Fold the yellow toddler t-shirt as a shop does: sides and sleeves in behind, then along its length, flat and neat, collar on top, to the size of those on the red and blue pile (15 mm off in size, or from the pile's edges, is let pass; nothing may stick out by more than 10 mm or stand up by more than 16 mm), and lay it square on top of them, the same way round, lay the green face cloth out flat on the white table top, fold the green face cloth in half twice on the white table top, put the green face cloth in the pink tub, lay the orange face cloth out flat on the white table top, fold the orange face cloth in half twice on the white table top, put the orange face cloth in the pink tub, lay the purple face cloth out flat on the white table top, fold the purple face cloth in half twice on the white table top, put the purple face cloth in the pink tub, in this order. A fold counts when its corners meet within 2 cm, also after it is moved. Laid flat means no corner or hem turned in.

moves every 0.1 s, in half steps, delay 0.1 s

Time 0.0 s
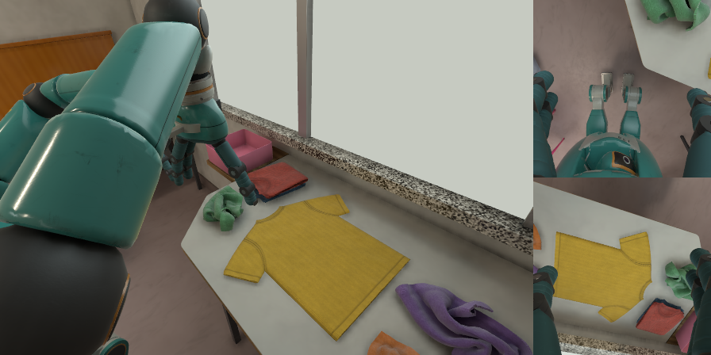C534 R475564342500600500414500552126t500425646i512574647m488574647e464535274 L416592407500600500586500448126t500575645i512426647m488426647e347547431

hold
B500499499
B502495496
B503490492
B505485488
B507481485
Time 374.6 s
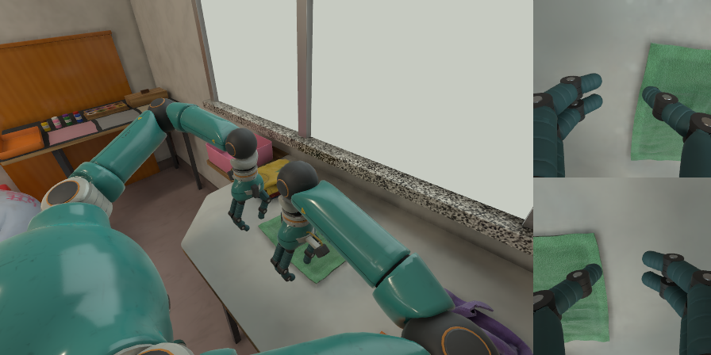C534 R509627349500600501419500441040t500471646i512528647m488528647e544585284 L481627389500600500580500559039t500529646i512472647m488473647e423565435

L503504505 B533501500
B533501500
B522500500
hold
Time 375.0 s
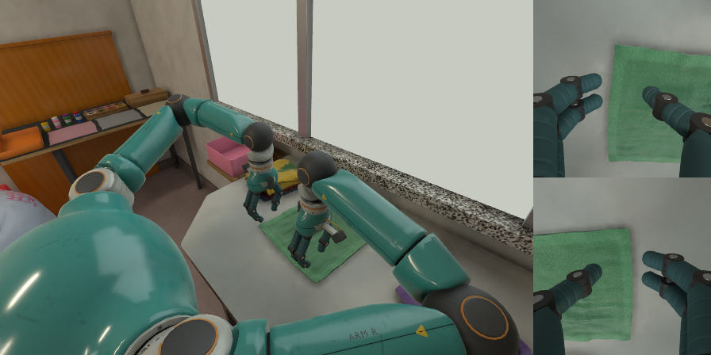C534 R519628358500600500419500441040t500471646i512528647m488528647e553585292 L491628399500600500580501559039t500529646i512472647m488473647e431565443

hold
hold
hold
hold
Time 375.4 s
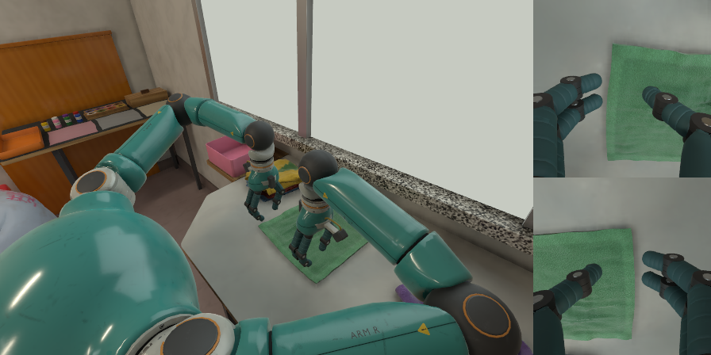C534 R519627357500600501419500441040t500471646i512528647m488528647e555585293 L491627398500600500580500559039t500529646i512472647m488473647e433565444

hold
hold
R498516502 L500516500
R498534502500498500500 L500534502500502500500
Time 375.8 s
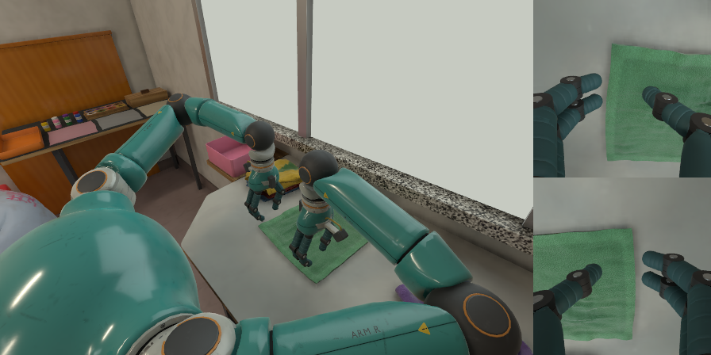C534 R519628358500600501419500441040t500471646i512528647m488528647e555585293 L491628398500600500580500559039t500529646i512472647m488473647e433565444

R496544501500496500500 L497544504
R496546501500496500500 L498546502500502500500
R496546501500496500500 L498544500500504500500
R496540501500496500500 L498542502
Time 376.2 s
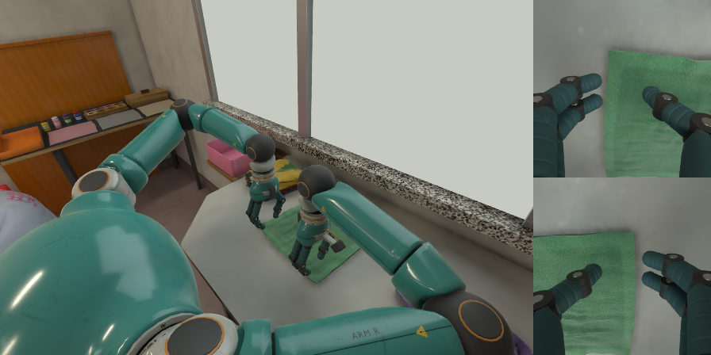C534 R518637358500600501421500439040t500471646i512528647m488528647e555590293 L491637399500600500581500558039t500529646i512472647m488473647e434569445

R498534500 L500534502
R500526500 L500526500
R500520500 L500518500
R500512500 L500514500
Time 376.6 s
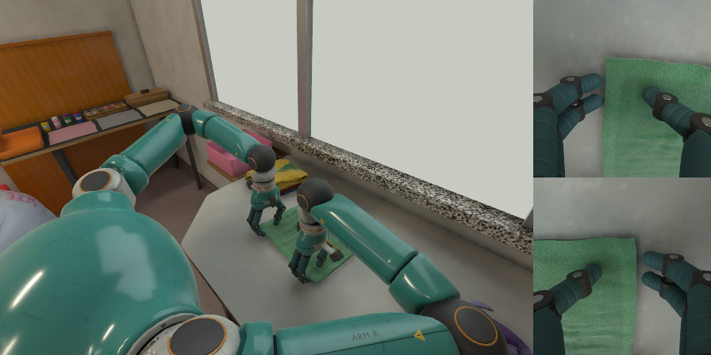C534 R518644358500600500422500438040t500471646i512528647m488528647e555594293 L490644399500600500582500557039t500529646i512472647m488473647e434573445

R500506500
hold
L500502500
hold
Rt500503500i500497500m500497500 Lt500497500i500503500m500502500
R502502502t500504499m500497499 L502502502t500497499i500503499m500503499
R504502503t500504500i500497500m500497500 L504502503t500497500i500504500m500503500
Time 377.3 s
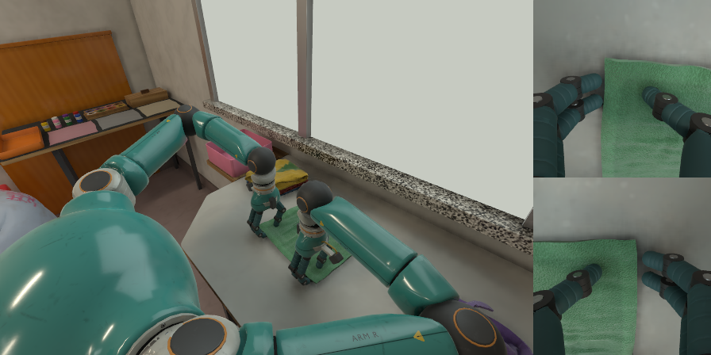C534 R518645358500600501422501438039t500471646i512527647m488527647e555595292 L491645399500600500582500557039t500529645i512473647m488473647e435574446

R505502503 L504502503
R505500503t500506499i500496499m500496499 L504502503t500495499i500504499m500504499
R505500503t500509497i500493498m500492498 L505502503t500491498i500507498m500507498
R503502505t500509497i500492498m500492498 L505502503t500491498i500507498m500508498
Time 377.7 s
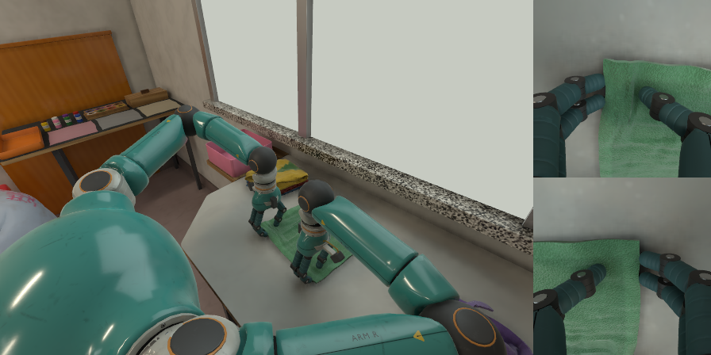C534 R519645359500600501422500438031t500476645i512524646m488524646e555595293 L491645399500600500582500557031t500525645i512476647m488476646e435574445

R503502505t500507498m500493499 L504500503t500493498i500506499
R504500503t500505499i500495499 L504500503t500495499i500505500m500505500
R505500503t500504500m500496500 L505500503t500496500i500504500m500504500
R505500503t500503500i500496500m500497500 L505500503t500496500i500504500m500504500
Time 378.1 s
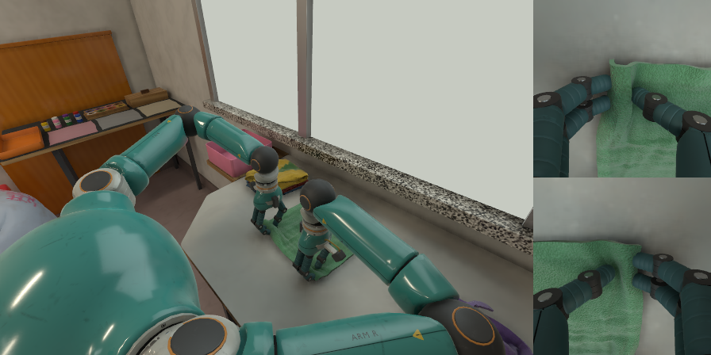C534 R520645359500600500422500438014t500485642i512517645m488516645e555595293 L492645400500600500582500557015t500516643i512484645m488483645e435575445

R504500503t500503500m500497500 L504500503t500496499i500504499m500504499
R504500503t500503500i500496500m500497500 L504500503t500496499i500505499m500504499
R504500503t500503500m500497500 L504500503m500504499
R504500503t500503500i500497500m500496500
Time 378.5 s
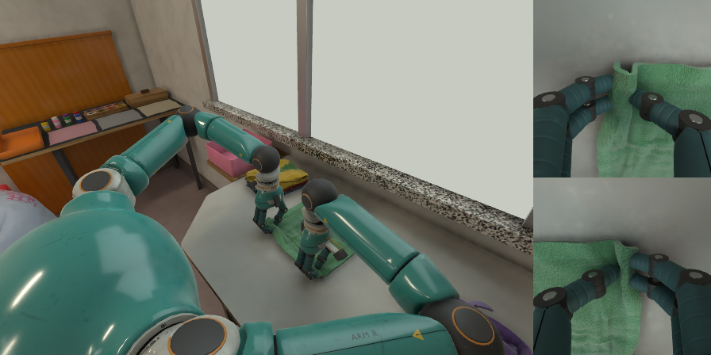C534 R521645360500600500422500438007t500489642i512513644m488513645e555595293 L493645401500600500582500557009t500512642i512487645m488486645e436575445

Rt500503499i500497499m500496499 L502500500t500497500i500503500m500504500
Rt500503499i500497499m500496499
Rt500503499i500496499 Li500503499
Ri500497500 Lt500497500i500504499m500504499
